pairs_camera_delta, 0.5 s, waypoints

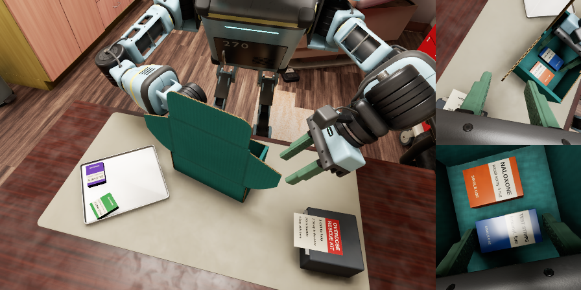R -2 49 730, 34 73 60, -48 68 -55, 90. L 140 41 493, -58 52 63, -3 -78 62, 46. Base. Camera 626, 3 -62 -79

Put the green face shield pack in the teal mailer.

R: position x=-28 y=-53 z=-36 rotation rx=+0.2 ry=+0.3 rz=-0.3 grip=-12 | L: position x=+0 y=-1 z=+0 rotation rx=+0.0 ry=+0.0 rz=+0.1 | base forward=+0 left=+0 turn_left=+0.0
